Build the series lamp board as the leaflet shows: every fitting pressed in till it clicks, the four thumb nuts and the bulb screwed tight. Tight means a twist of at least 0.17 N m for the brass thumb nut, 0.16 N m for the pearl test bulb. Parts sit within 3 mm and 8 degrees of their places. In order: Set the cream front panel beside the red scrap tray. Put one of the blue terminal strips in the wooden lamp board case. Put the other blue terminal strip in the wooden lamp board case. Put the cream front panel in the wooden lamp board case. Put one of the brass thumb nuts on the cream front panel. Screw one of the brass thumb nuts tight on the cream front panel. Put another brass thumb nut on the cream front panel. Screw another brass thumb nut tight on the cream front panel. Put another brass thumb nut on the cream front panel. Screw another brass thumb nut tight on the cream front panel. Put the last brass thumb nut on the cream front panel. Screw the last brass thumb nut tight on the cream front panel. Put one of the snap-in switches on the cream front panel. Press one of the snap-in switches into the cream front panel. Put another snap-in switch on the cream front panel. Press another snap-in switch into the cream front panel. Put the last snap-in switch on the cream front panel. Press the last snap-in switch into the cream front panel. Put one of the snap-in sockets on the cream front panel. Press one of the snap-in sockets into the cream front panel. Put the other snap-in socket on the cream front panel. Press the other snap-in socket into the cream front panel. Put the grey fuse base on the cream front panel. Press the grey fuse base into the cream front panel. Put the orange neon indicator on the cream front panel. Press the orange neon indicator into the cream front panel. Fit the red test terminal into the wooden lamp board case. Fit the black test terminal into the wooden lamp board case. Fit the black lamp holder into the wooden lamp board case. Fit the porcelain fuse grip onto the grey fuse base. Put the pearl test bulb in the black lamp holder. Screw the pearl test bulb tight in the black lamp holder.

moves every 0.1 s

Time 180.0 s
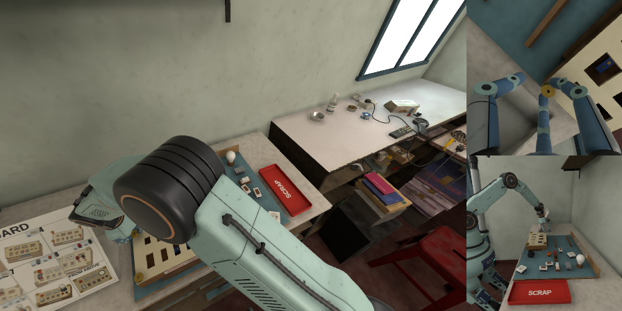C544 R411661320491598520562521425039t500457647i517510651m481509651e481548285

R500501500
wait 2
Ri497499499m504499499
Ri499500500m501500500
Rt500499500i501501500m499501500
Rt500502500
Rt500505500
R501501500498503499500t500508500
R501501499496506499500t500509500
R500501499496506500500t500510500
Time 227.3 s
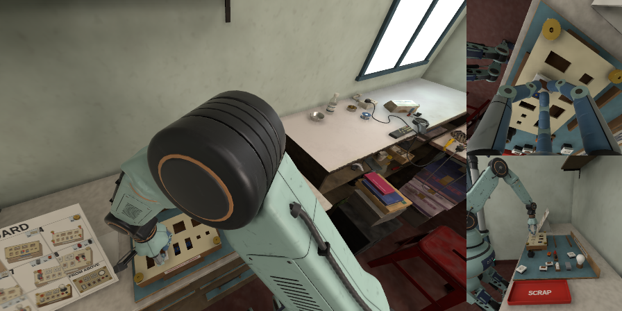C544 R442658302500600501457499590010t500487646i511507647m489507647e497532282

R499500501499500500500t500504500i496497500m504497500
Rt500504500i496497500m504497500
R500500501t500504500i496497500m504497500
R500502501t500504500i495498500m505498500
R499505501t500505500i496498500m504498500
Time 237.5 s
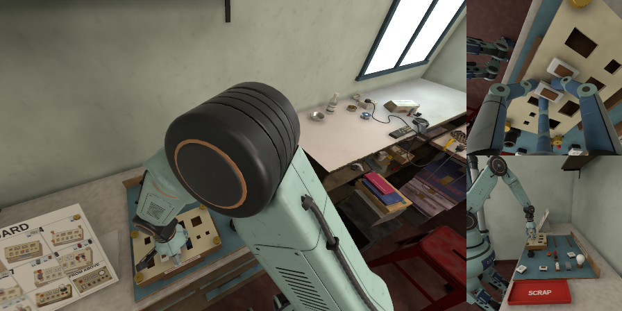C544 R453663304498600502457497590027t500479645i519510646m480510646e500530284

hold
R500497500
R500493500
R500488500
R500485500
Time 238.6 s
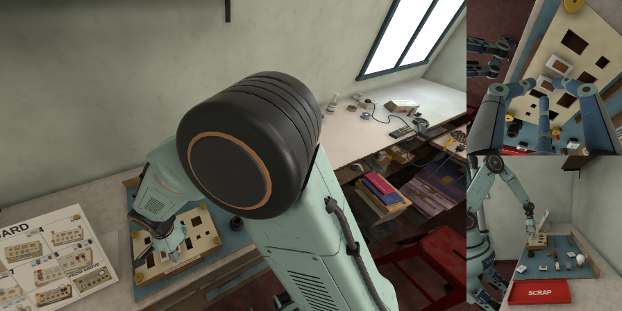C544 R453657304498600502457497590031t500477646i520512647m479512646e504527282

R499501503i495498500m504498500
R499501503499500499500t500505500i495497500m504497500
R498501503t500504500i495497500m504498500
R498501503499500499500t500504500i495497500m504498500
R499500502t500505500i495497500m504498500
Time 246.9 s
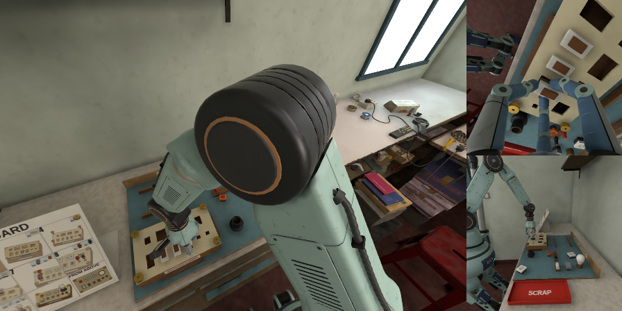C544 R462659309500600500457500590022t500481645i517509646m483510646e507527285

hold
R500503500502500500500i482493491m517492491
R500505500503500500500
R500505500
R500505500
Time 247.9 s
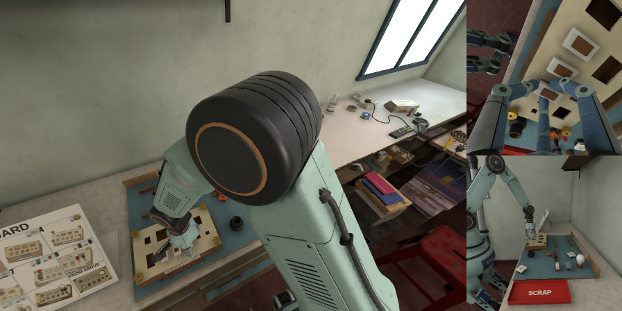C544 R462663309500600503457498590022t500482645i517509646m483509646e505528286

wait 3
Rt500506497i491496496m509496496
Rt500499500i499500500m501500500
Rt500498500i502501500m498501500
Rt500498500i502501500
hold
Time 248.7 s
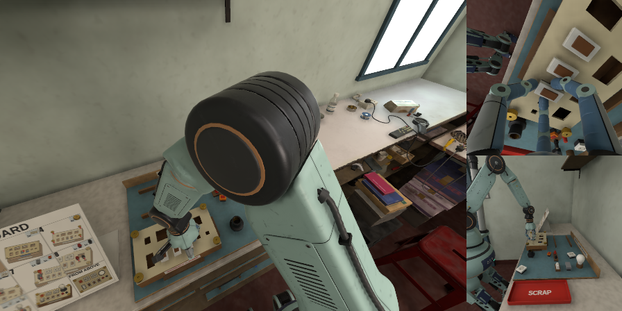C544 R462663309500600503457498590027t500479646i519510646m480510646e505529286

hold
hold
R500499500
R500497500
R500494500
R500490500
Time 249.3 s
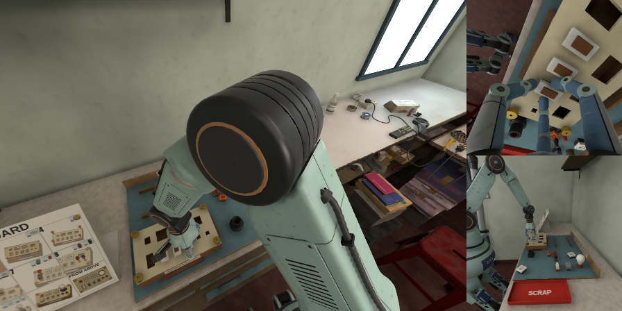C544 R462662309500600503457498590028t500479646i520511646m480510646e505528285

R499485500
R499486500t500499500i500501500
R500493500t500498500i501501500m499501500
Rt500498501m499501501
hold
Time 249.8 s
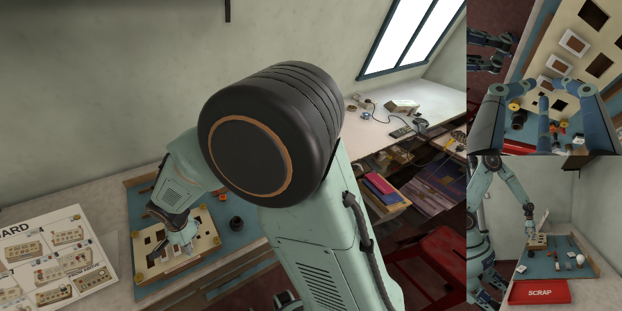C544 R462657309500600503457498590031t500476646i520512646m479511646e508525284

Rt500499501m499501501
R500500501t500505500i497498500m504498500
R499501502
R499501503499500500500t500505500i497498501m505498500
R499501503t500505500i496498500m505498500
R499500503499500500500t500505500i496498500m504498500
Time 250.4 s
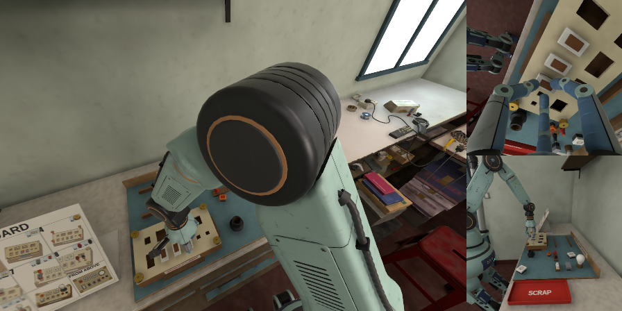C544 R462657310500600502457499590021t500483647i517510647m484509647e508526284

R499500503t500505500i495498500m505497500
R499501502499500500500t500505500i496498500m504497500
R499501501t500505500i496498500m505497500
R499500501t500505500i496497500m505497500
R500500501t500505500i496497500m505497500
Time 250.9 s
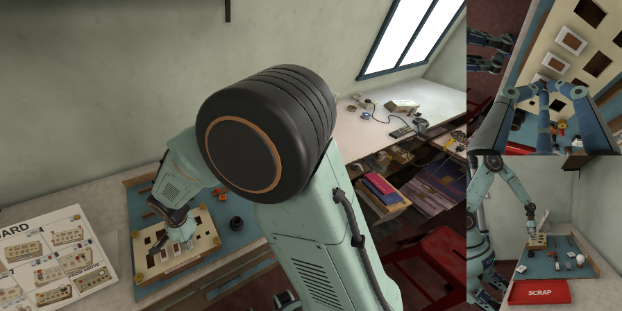C544 R461657311500600500457500590006t500491647i511506647m491505647e507527285

R500503501t500505500i495497500m505497500
R500507500i495497500m505497500
R500509500i495497500m504498499
R500511500t500505497i495497497m506496496
R500513500t500511495i489494493m513493492
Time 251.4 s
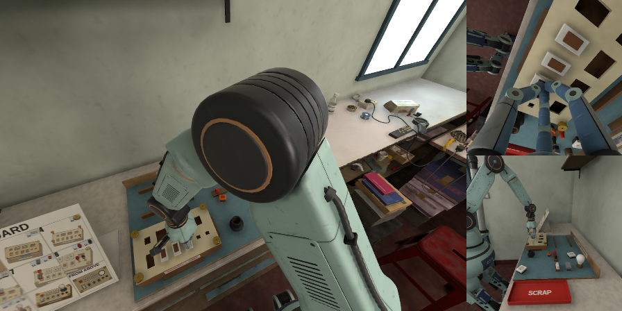C544 R461660311500600501457500590000t500493648i507504648m493504648e506528287

R500514500t500516491i482490487m519489487
R500513500t500517491i481489487m520488486
R499513500
hold
hold
R499503500t500511493i486492490m515490489
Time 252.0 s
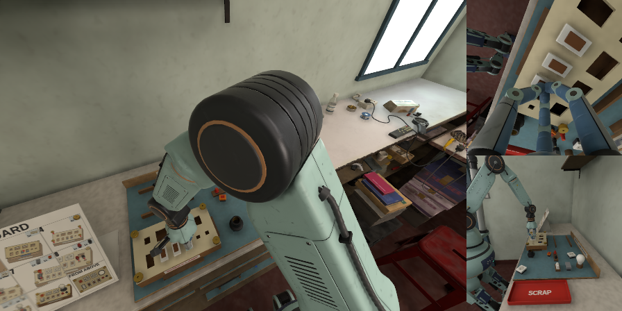C544 R461661311500600500457500590000t500495647i506504647m495504647e505529287

R502494501499501500500t500493499i502501497m498500497
R513490505500510500500t500476500i521512500m479511500
R528490510500521500500t500472501i527516501m472516501
R541494514500531500500t500475501
R549497517500538500500
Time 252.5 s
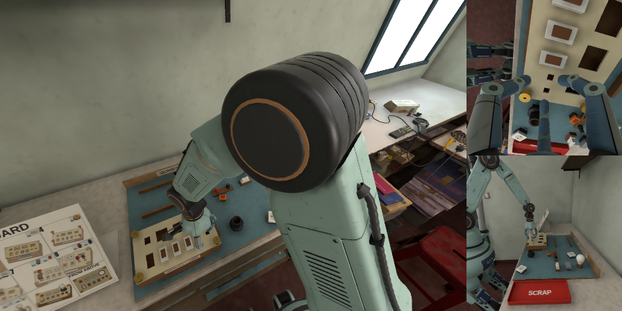C544 R475657316500600500492500600055t500464647i531518647m469518647e513524286

R553499519500541500500
R554501518500541499500
R553502518500541499500
R553502518500541499500
R553503519501541499500
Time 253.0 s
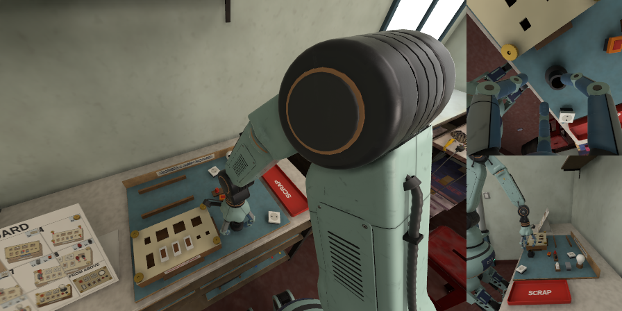C544 R504658325499600499565501576062t500461647i534520647m466520647e526521289

R553504518501540499500
R552505519500540499500
R553506518500540499500
R552508518500539499500
R548510517500537499500
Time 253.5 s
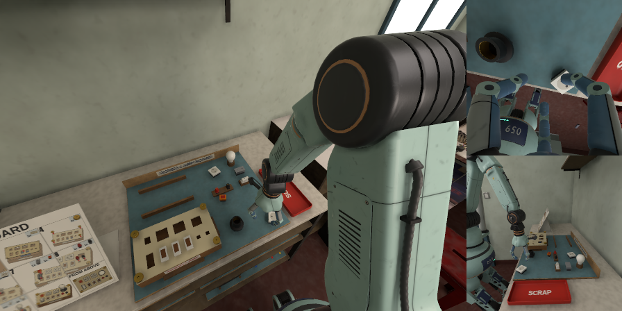C544 R532661335499600499599501510062t500461647i534520647m466520647e537522295

R536511513500528498500
R524512508500518498500
R511508504501509499500
hold
R500500500
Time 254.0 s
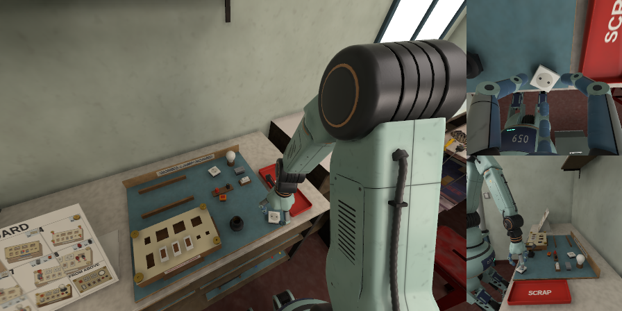C544 R541665338500600500599500486062t500461647i534520647m466520647e541525300

hold
R500501501
R500506501
R500512501499499500500
R500515501
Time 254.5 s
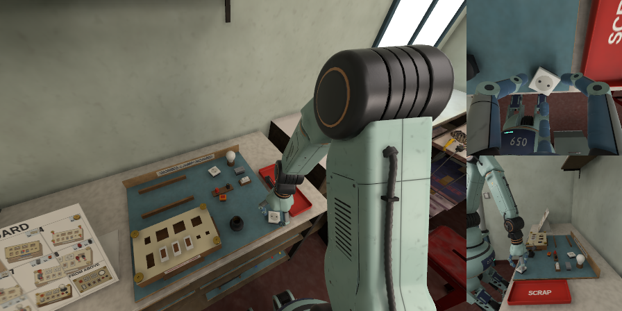C544 R541668338500600499599500487062t500461647i534520647m466520647e541526303

R500514501500500500500
R500511500
R500507500
R500503500
R500501500
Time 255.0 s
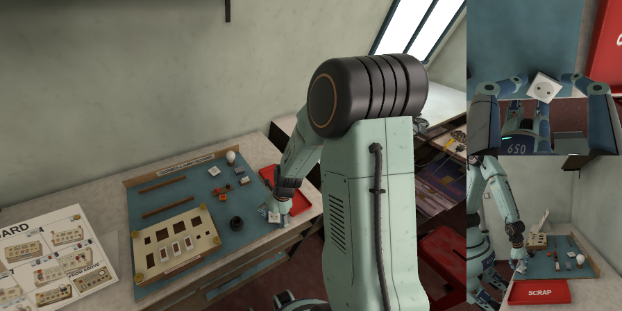C544 R541673339500600499599500487062t500461647i534520647m466520647e540530307

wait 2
Rt500507500i495497500m506496500
Rt500513500i489494500m511493500
Rt500513500i489493500m511493500
Rt500506499i499499499m501500499
Rt500507497i491495496m511495496
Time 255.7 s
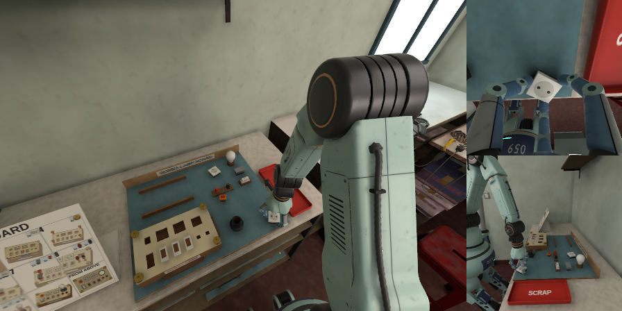C544 R541672339500600499599500487049t500470648i529517648m471516648e540530307

Rt500513494i482490492m519490491
Rt500517493i475486489m526485488
R500496500t500516493i475488489m525486488
R498490499t500515494m525487489
R487481497500498500500m525488489
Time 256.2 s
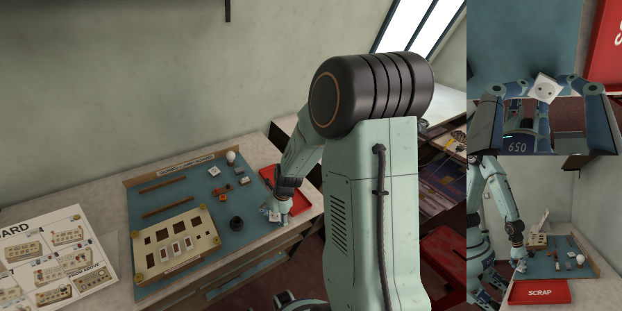C544 R541671338500600499599500487044t500473646i528515646m472515646e540528305

R473473495500496500500
R458473492500493500500
R446478489500491500500
R441483489500491500500
R439486488499491500500i475490490m525489489
